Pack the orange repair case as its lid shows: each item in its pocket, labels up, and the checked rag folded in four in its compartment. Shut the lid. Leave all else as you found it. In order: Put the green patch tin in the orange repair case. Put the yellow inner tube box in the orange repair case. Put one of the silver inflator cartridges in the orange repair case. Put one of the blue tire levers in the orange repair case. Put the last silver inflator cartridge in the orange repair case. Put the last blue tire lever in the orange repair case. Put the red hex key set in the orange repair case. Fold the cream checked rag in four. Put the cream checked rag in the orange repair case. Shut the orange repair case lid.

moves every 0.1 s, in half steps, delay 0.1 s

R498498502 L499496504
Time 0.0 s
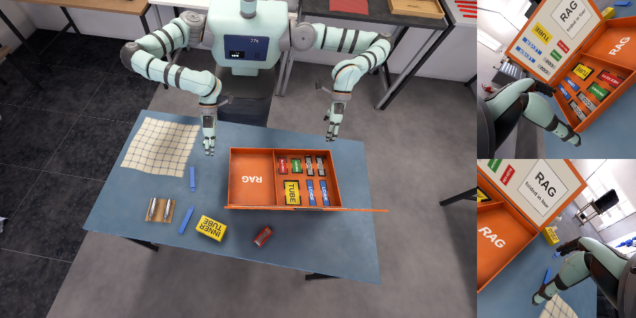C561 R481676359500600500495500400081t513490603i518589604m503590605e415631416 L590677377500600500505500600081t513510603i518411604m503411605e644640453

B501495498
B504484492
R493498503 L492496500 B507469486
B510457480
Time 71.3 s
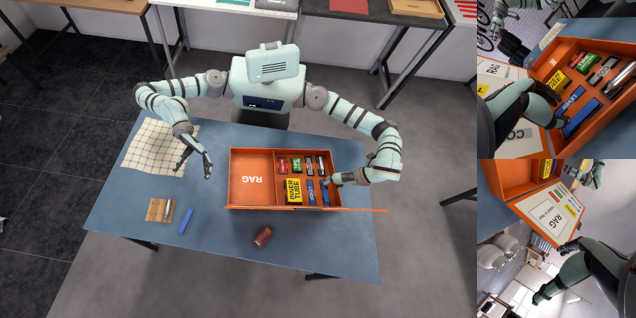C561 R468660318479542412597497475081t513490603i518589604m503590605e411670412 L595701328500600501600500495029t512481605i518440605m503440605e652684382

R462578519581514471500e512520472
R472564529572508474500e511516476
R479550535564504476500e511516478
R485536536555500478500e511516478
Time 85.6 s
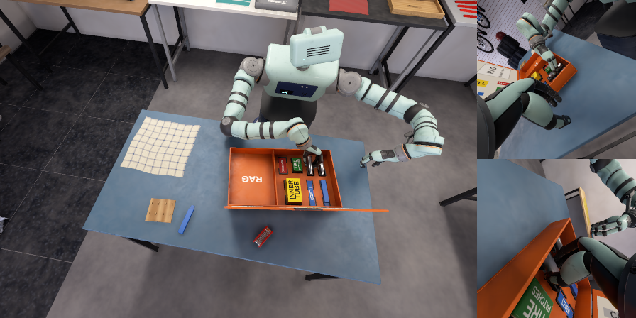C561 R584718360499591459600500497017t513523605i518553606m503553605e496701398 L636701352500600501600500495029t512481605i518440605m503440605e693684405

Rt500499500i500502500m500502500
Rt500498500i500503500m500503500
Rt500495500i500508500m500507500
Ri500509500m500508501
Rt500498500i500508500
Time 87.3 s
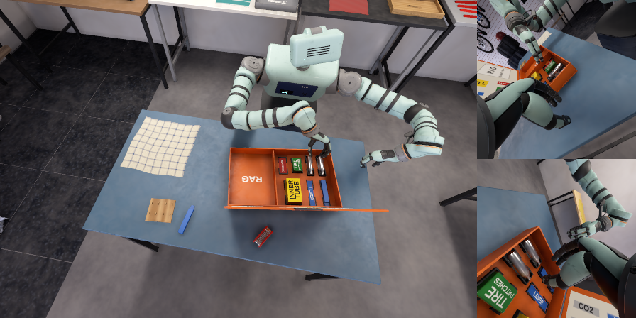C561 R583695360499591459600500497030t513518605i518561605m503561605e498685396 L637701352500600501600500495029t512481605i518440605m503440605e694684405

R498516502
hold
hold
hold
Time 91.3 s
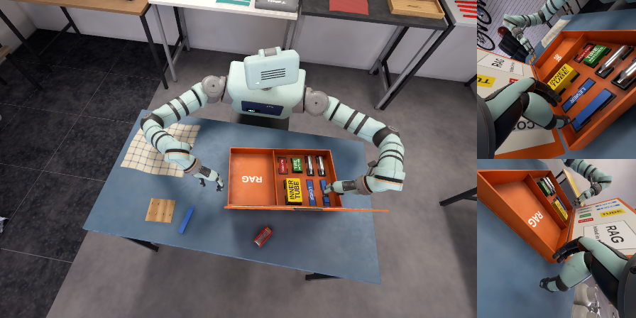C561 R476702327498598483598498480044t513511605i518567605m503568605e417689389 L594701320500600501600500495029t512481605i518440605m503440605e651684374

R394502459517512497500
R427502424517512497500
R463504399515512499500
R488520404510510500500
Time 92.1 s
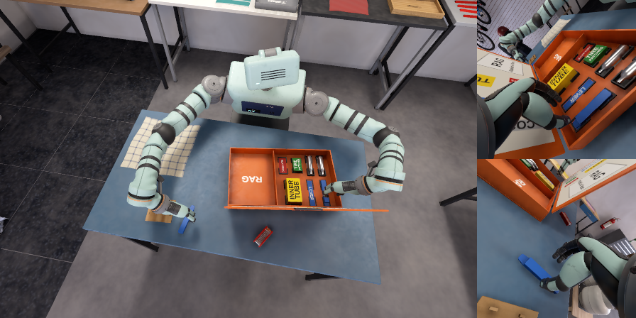C561 R456712301501600501595499468044t513511605i518567605m503568605e431686376 L594701320500600501600500495029t512481605i518440605m503440605e651684374

R502506502
hold
hold
R500496502
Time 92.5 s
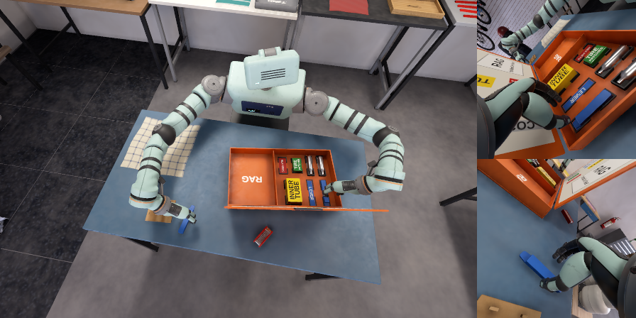C561 R457714300500600500595500468044t513511605i518567605m503568605e431688376 L594701320500600501600500495029t512481605i518440605m503440605e651684374

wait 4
R501498504
hold
hold
hold
R499510506t500505500i500495500m500495500
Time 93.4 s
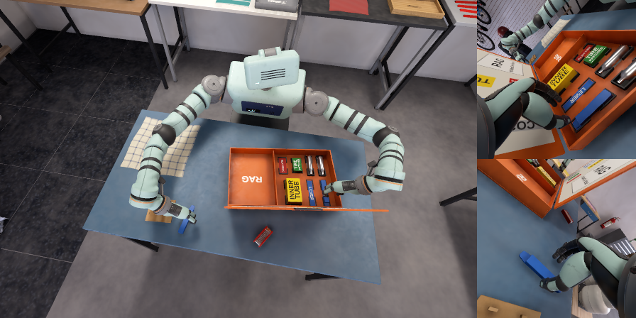C561 R457714300500600500595500468044t513511605i518567605m503568605e431688376 L594701320500600501600500495029t512481605i518440605m503440605e651684374

R498524508502502500500t500506500i500497500m500498500
R498528508t500503500i500498500m500498500
R499524506t500504500i500498500m500498500
R499512504t501510498i500493499m500495499
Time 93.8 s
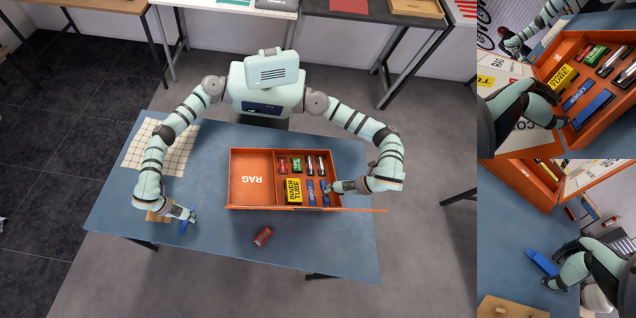C561 R456719301500600501594500467037t513515605i518564605m503565605e430691377 L594701320500600501600500495029t512481605i518440605m503440605e651684374

Rt500502500i500498500m500499500
Rt500498500m500499500
Rt499500500i500499500m500498500
Rt500504500i500495500m500495500
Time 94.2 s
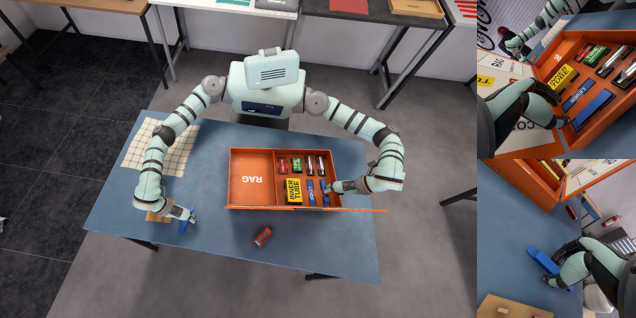C561 R456720301500600501594500467031t513518604i518561605m503563605e430692377 L594701320500600501600500495029t512481605i518440605m503440605e651684374

Rt500504500m500495500
Rt500504500i500496500m500495500
Rt500504500i500496500m500495500
Ri500496500m500495500
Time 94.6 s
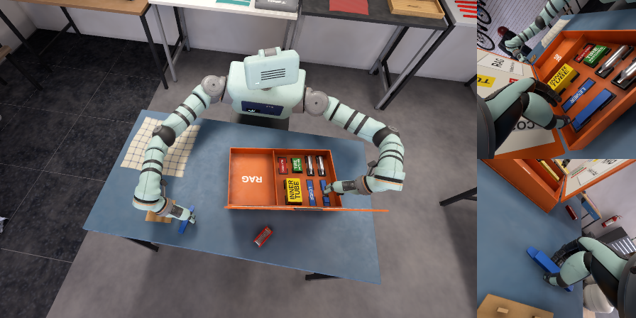C561 R456720301500600501594500467021t513523604i518556605m503557605e430692377 L594701320500600501600500495029t512481605i518440605m503440605e651684374

Rt500503500i500496500m500495500
Rt500501500i500499500m500499500
Rt500508498i500496499m500498499
Rt501515495i500492497m500497498
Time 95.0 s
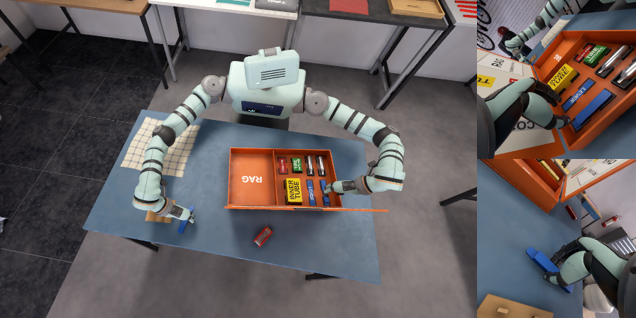C561 R456720301500600501594500467018t513523605i518554605m503554606e430692377 L594701320500600501600500495029t512481605i518440605m503440605e651684374

R501494504t502519493i499489496m500495497
R501476504m500494497
R499456504i499488496m500493497
R500438502
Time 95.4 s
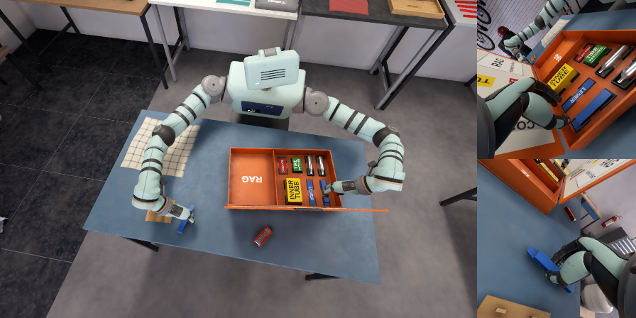C561 R456717301500600501594500467015t513526604i517554605m503554605e430691377 L594701320500600501600500495029t512481605i518440605m503440605e651684374

R500426502m501493498
R501428504t501517494
R501438504
R500446508
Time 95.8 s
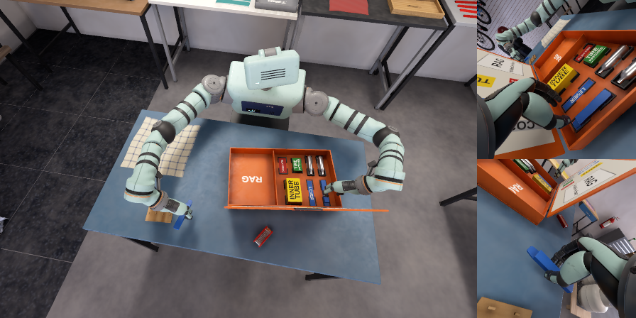C561 R456703301500600501594500467015t513526604i517553605m504553605e432683375 L594701320500600501600500495029t512481605i518440605m503440605e651684374

R502454521
R507468548
R510482575
R514490594
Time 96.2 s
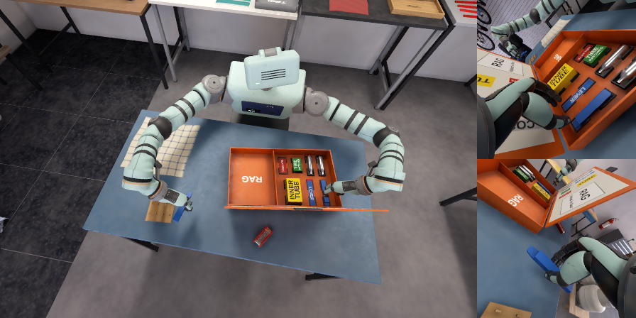C561 R458695308499600500594501467015t513526604i517553605m504554605e429679378 L594701320500600501600500495029t512481605i518440605m503440605e651684374

R514494603
R516498597
R514502584
R509514557
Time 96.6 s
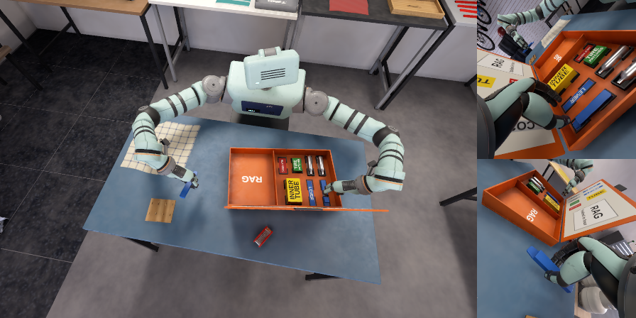C561 R461694328499600499594501466015t513526604i517553605m504554605e414682392 L594701321500600501600500495029t512481605i518440605m503440605e651684374

R504522529
R502516513
hold
hold
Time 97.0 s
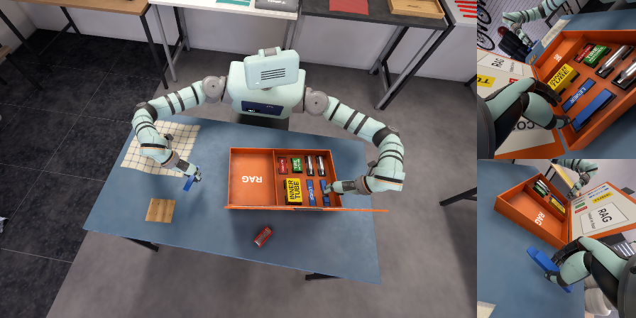C561 R462698334500600500594500467015t513526604i517553605m504553605e410684399 L594701320500600501600500495029t512481605i518440605m503440605e651684374

hold
B499502500
B497508500
R502496502 B494516500
B491525500
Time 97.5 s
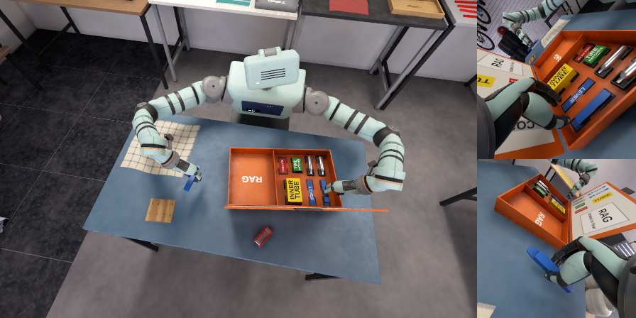C561 R463698334500600501594500467015t513526604i517553605m504553605e411684399 L594701321501600501600499495029t512481605i518440605m503440605e652684375

B487534500
B484541500
B482547500
B480553500
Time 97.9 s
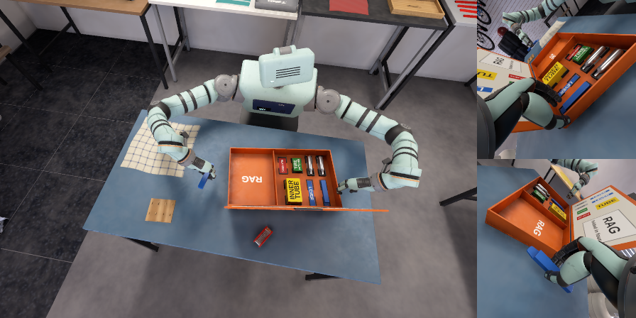C561 R478698338500600501594500467015t513526604i517553605m504553605e426684402 L610701324500600501600500495029t512481605i518440605m503440605e667684378

B478558500
B477561501
B476563501
B476563500
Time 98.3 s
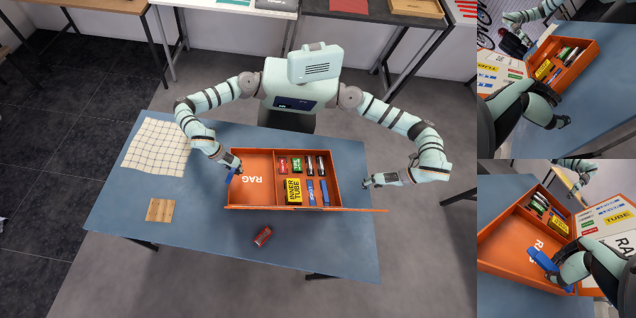C561 R504698343500600501594500467015t513526604i517553605m504553605e452684408 L636701329500600501600500496029t512481605i518440605m503440605e693684383

B476563500
B476562500
B478559500
B479555500
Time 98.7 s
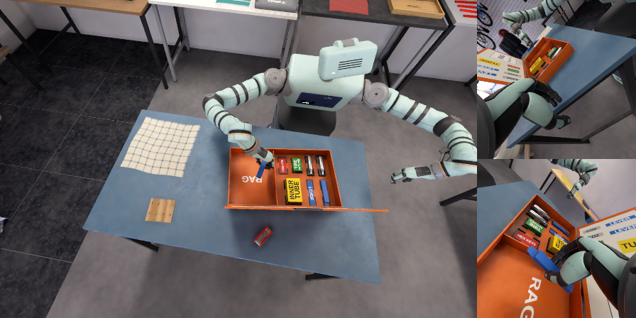C561 R533698349500600501594500467015t513526604i517553605m504553605e481684414 L665701336500600501600500496029t512481605i518440605m503440605e722684390

B481550501
B484544501
B486536500
B489528500
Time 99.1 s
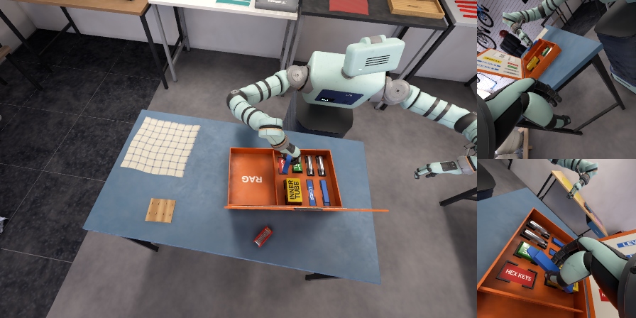C561 R557697354500600501594500467015t513526604i517553605m504553605e505684418 L689701341500600501600500496029t512481605i518440605m503440605e746684394

B492520500
B496512500
hold
hold
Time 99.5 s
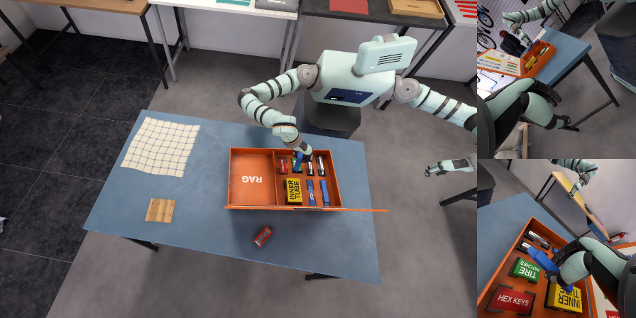C561 R567698356500600501594500467015t513526604i517553605m504553605e515684421 L699701343500600501600500496029t512481605i518440605m503440605e755684396

hold
hold
hold
hold
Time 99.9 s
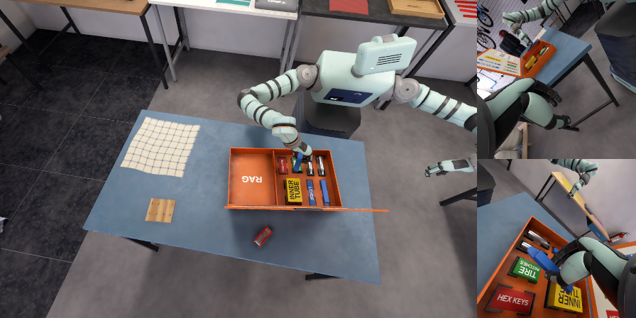C561 R566698356500600501594500467015t513526604i517553605m504553605e515684421 L699701343500600501600500496029t512481605i518440605m503440605e756684397

hold
hold
hold
hold
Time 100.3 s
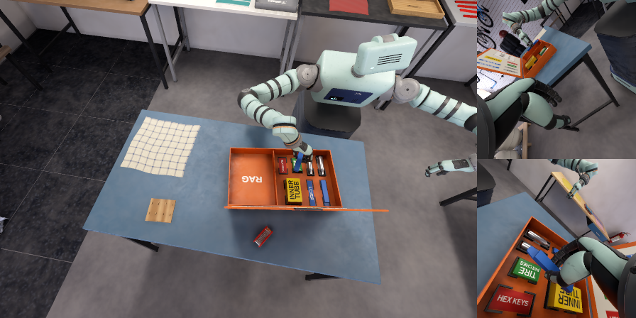C561 R567698356500600501594500467015t513526604i517553605m504553605e515684421 L699701343500600501600500496029t512481605i518440605m503440605e756684397

R503484496500498502500
R509472487501496504500
R521478467502488509500
R533490447504480513500
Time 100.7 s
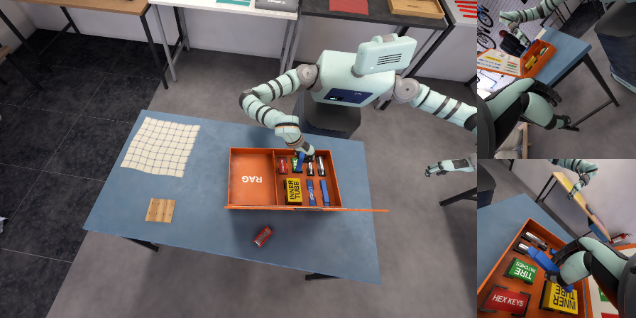C561 R568695354498600501595503470015t513526604i517553605m504553605e516682418 L699701343500600501600500496029t512481605i518440605m503440605e756684397

R539496434505476515500
R542498431505474517500
R539508436502472519500
R533520445502474519500
